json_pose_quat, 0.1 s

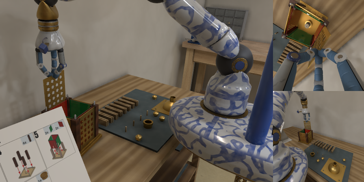R 571 295 258, 3 -5 -100, 99 14 2, 0, tips 0 -9 146, 5 3 145, -5 3 146. Base. Camera -58 820 542, 46 -80 -39, -85 -52 6
{"arm": {"position": [0.571, 0.295, 0.258], "rotation": [0.028, 0.656, 0.755, -0.012], "gripper": 0.000, "thumb": [0.000, -0.009, 0.146], "index": [0.005, 0.003, 0.145], "middle": [-0.005, 0.003, 0.146]}, "base": [0.000, 0.000, 0.000]}

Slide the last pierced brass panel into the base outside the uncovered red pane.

{"arm": {"position": [0.572, 0.294, 0.258], "rotation": [0.026, 0.654, 0.756, -0.008], "gripper": 0.024, "thumb": [0.000, 0.013, 0.132], "index": [-0.020, -0.011, 0.124], "middle": [0.020, -0.011, 0.124]}}
